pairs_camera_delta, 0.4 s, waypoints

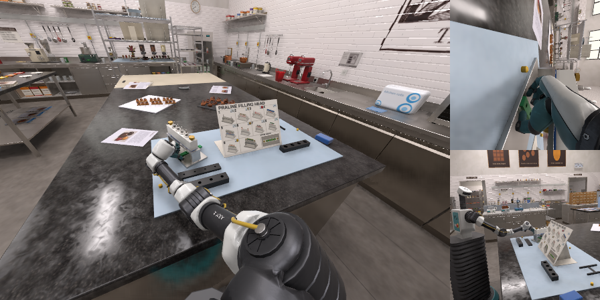R -260 35 868, 44 37 82, -69 -44 57, 21, tips 16 22 106, 17 72 107, 6 43 74, -10 40 66, -22 39 60. Base. Head -58 34. Camera 564, 3 -81 -58

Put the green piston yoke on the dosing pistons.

position x=+0 y=+2 z=+1 rotation rx=-0.1 ry=+0.0 rz=+0.0 grip=-8 thumb thumb_x=+1 thumb_y=+5 thumb_z=+0 index index_x=+1 index_y=-6 index_z=+1 middle middle_x=+0 middle_y=+0 middle_z=+0 ring ring_x=+0 ring_y=+0 ring_z=+0 little little_x=+0 little_y=+0 little_z=+0 | base forward=+0 left=+0 turn_left=+0.0
